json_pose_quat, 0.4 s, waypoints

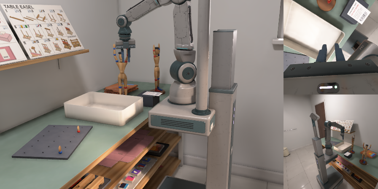R 420 -42 321, 4 -8 -100, -82 -57 1, 22. Base. Camera -362 1367 564, 42 -86 -27, -90 -43 -3
{"arm": {"position": [0.420, -0.042, 0.321], "rotation": [0.025, 0.886, -0.461, 0.037], "gripper": 0.022}, "base": [0.000, 0.000, 0.000]}

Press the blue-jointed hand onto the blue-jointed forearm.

{"arm": {"position": [0.422, 0.108, 0.272], "rotation": [0.036, 0.860, -0.505, 0.055]}}
